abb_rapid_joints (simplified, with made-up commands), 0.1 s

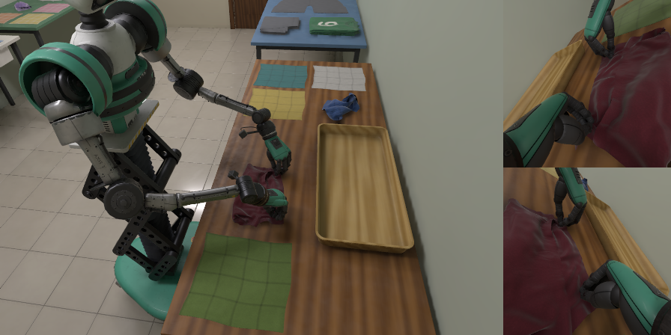R joints 23 22 -37 76 46 -47 -25, 496 -95 795, 1 1 -100, 70 71 2, 0, tips 15 45 125, 21 52 126, 4 48 126, -13 47 122, -27 49 109. L joints 17 21 -29 79 44 -50 -30, 489 121 794, 1 -1 -100, -71 70 -2, 0, tips 15 -47 121, 22 -56 125, 4 -57 125, -13 -52 122, -27 -54 110. Torso joints 380. Base. Camera 575 -858 1680, -14 74 -66, 99 15 -3
T_ROB_R: MoveAbsJ [22.6,22.5,-37.4,76.4,45.6,-47.1,-25.0], v10, fine, tool0;
T_ROB_R: g_MoveTo 0.0;
T_ROB_R: Set_thumb [14.6,44.6,124.6];
T_ROB_R: Set_index [21.1,52.1,126.0];
T_ROB_R: Set_middle [3.8,48.1,125.5];
T_ROB_R: Set_ring [-12.8,47.2,121.8];
T_ROB_R: Set_little [-27.2,48.6,109.3];
T_ROB_L: MoveAbsJ [17.2,21.5,-28.8,79.0,44.3,-50.0,-30.1], v10, fine, tool0;
T_ROB_L: g_MoveTo 0.0;
T_ROB_L: Set_thumb [14.6,-47.0,121.5];
T_ROB_L: Set_index [21.8,-55.6,124.6];
T_ROB_L: Set_middle [3.8,-56.5,124.6];
T_ROB_L: Set_ring [-12.7,-52.1,121.8];
T_ROB_L: Set_little [-27.5,-54.3,109.6];
Set_torso [380.1];
Set_base [0.0,0.0,0.0];

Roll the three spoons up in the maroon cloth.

T_ROB_R: MoveAbsJ [22.6,22.4,-37.4,76.1,45.8,-46.9,-25.2], v20, fine, tool0;
T_ROB_R: Set_thumb [18.7,72.0,111.1];
T_ROB_R: Set_index [19.8,36.1,119.0];
T_ROB_R: Set_middle [4.7,39.6,121.0];
T_ROB_R: Set_ring [-12.0,46.5,121.1];
T_ROB_R: Set_little [-27.1,48.5,109.3];
T_ROB_L: MoveAbsJ [17.3,21.4,-28.9,78.6,44.2,-50.0,-30.2], v20, fine, tool0;
T_ROB_L: Set_thumb [18.2,-64.9,112.4];
T_ROB_L: Set_index [20.3,-42.6,119.1];
T_ROB_L: Set_middle [4.8,-49.5,121.6];
T_ROB_L: Set_ring [-12.7,-52.3,121.8];
T_ROB_L: Set_little [-27.5,-53.3,109.6];
